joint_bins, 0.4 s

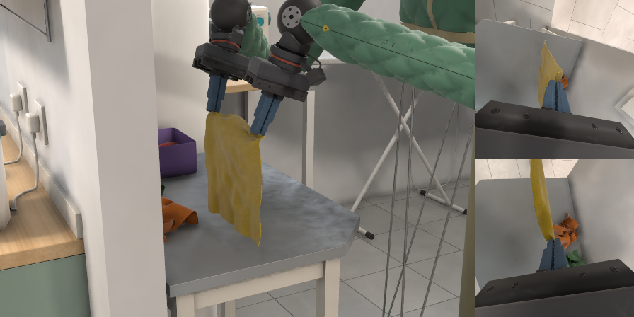R joints 33 18 -47 113 36 -90 -44, 692 77 242, 30 37 -88, 91 16 38, 2. L joints 25 53 -37 126 45 -86 149, 657 282 242, 36 -8 -93, 92 16 35, 2. Torso joints 891. Base. Camera 1019 1442 560, -25 -92 -30, -96 27 -2

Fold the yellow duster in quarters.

118 134 124 138 122 131 132 0 115 132 127 137 119 133 134 3 128 128 128 128
